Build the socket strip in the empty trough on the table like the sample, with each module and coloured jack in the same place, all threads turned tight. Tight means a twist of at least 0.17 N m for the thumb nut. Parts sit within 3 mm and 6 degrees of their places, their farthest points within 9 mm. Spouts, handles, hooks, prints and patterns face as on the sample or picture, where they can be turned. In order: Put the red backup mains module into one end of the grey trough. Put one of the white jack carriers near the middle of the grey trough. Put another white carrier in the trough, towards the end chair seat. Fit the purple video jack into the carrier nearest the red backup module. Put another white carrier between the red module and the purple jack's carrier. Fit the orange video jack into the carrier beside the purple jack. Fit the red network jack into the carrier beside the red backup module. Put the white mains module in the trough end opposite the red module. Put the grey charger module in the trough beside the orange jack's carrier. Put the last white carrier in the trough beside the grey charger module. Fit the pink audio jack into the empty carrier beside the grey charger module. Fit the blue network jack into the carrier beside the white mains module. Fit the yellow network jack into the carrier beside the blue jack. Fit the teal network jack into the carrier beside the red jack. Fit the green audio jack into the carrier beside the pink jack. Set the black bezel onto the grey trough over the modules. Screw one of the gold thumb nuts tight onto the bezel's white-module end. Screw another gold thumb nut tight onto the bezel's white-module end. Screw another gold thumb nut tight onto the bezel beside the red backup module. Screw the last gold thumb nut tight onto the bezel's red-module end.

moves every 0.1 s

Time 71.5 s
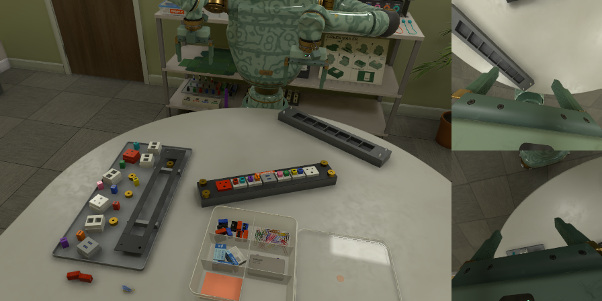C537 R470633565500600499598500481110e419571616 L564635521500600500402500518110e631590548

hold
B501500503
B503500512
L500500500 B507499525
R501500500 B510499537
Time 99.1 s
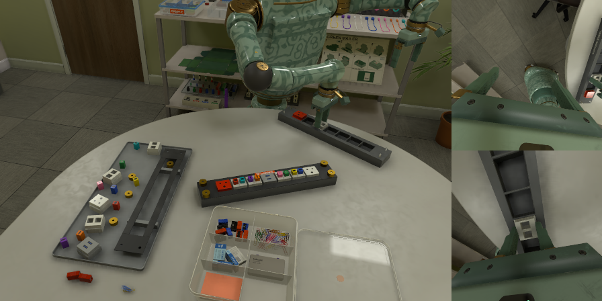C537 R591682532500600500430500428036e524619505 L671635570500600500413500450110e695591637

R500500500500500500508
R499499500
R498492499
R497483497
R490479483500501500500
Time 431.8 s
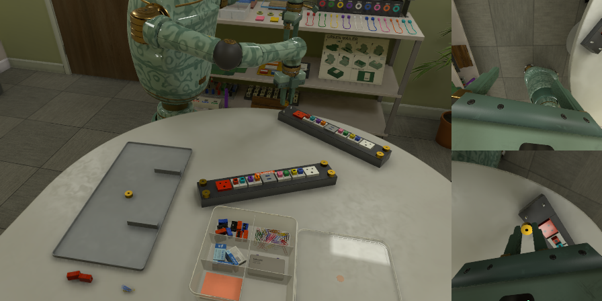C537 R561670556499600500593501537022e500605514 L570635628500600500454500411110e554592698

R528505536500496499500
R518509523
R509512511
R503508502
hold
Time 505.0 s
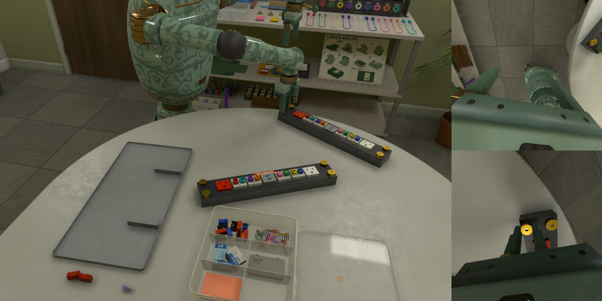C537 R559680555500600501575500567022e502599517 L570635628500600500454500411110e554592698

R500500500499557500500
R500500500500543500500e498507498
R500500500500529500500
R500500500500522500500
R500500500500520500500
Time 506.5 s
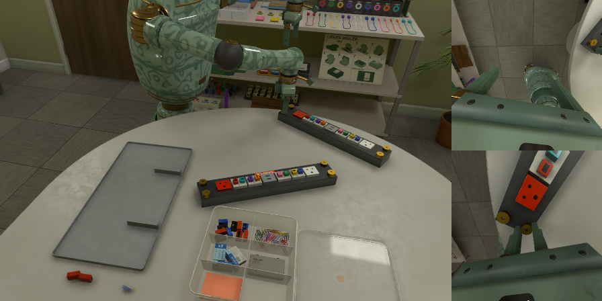C537 R559680555500600500485500401022e501607515 L570635628500600500454500411110e554592698

R499500500500560500500
R499499500500560500500
R499499500500560500500
R499499500500560500500
R499499500500560501500
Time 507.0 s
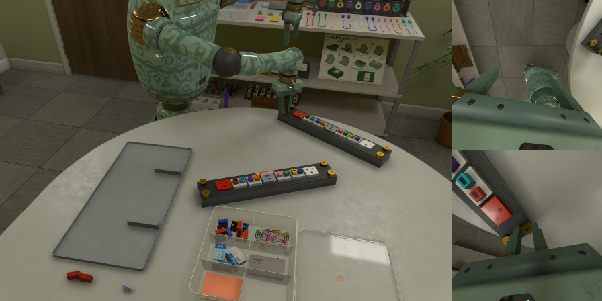C537 R559680555500600500404500470022e499613515 L570635628500600500454500411110e554592698

R499499500500559501500
R499499500500559500500
R499499500500558500500
R499499500500552500500
R499499500500541500500
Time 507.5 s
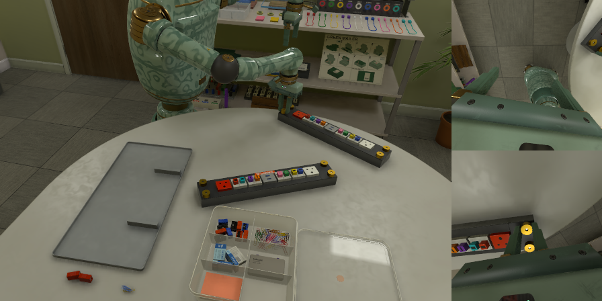C537 R559680555500600501428500569022e498619516 L570635628500600500454500411110e554592698

R499499500500523500500
R499499500500508501500
hold
R499499500500500500500
hold
hold
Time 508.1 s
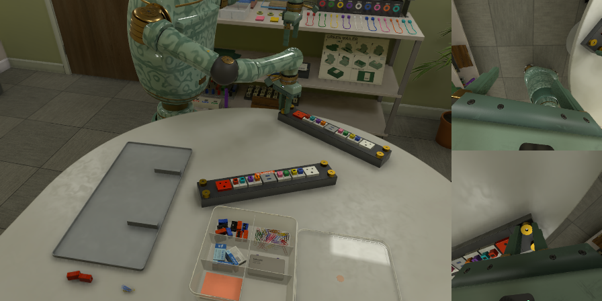C537 R559680555500600500444500583022e498620516 L570635628500600500454500411110e554592698

R498499500500486500513
R498499500500470500500
R499499500500457500500e501494499
R500499500500448500500
R500499501500444500500
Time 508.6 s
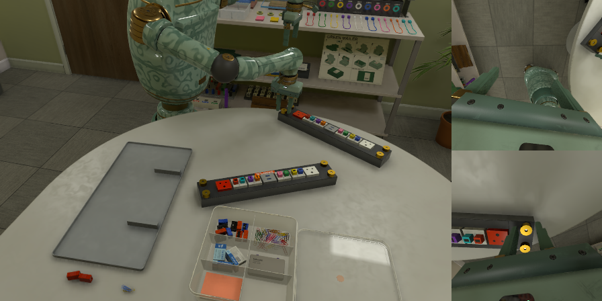C537 R558680555500600500407500537035e498617515 L570635628500600500454500411110e554592698

R500500500500443500500
R500500500501444500500
R500499500501444500500
R500499500500443500500
R500499500500443499500
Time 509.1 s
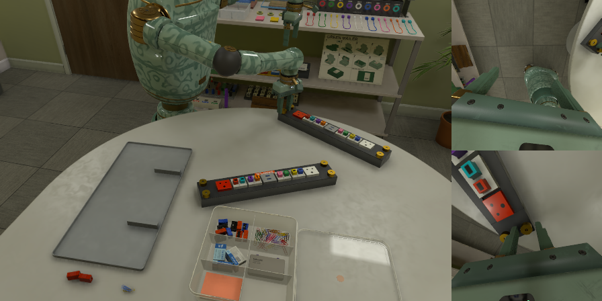C537 R559680555500600500422500437035e500611515 L570635628500600500454500411110e554592698

R499500500501444500500
R499499500501444500500
R500499500500444500500
R500499500500443500500
R500500500501443500500
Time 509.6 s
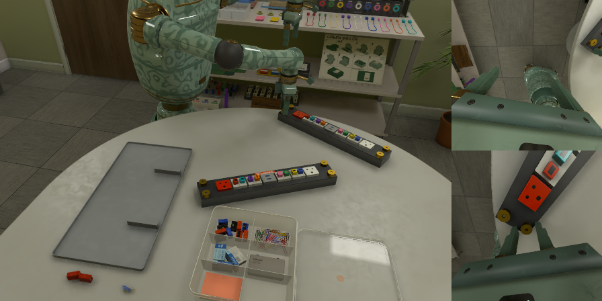C537 R559680555499600500516500401035e501606516 L570635628500600500454500411110e554592698

R500500500501444500500
R499500500500443500500
R500499501500445499500
R500499501501452500500
R499499500501462500500
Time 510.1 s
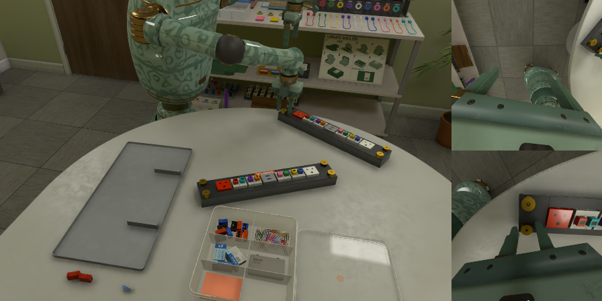C537 R559680556500600500592500460035e502602517 L570635628500600500454500411110e554592698

R500499499500478500500e500501499
R500499499500492500500
R500500500
hold
hold
hold
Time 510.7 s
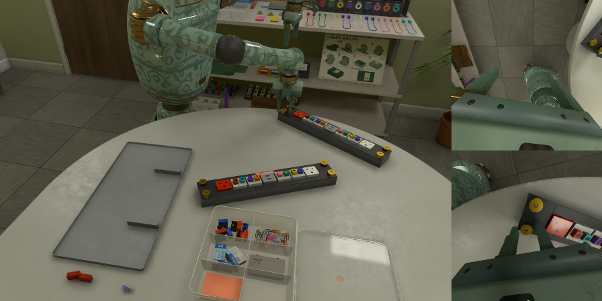C537 R559680555500600501598500479035e502603517 L570635628500600500454500411110e554592698

hold
R499500501
hold
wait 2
R499499500500514500480
R499499500500530500500
